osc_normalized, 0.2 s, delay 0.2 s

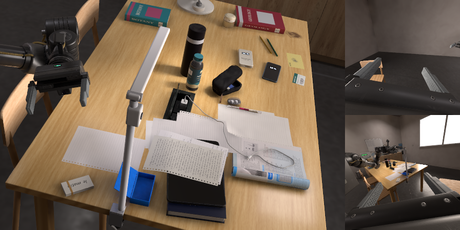R 504 -56 376, -7 100 -7, 99 8 11, 110. L 443 457 431, 88 -46 -7, -46 -84 -27, 110. Camera 1160 182 1072, -58 50 -64, 55 82 15

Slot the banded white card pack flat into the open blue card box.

[0.001, 0.000, 0.121, 0.000, 0.000, 0.000, -1.00, 0.002, 0.002, 0.001, 0.000, 0.000, 0.000, -1.00]
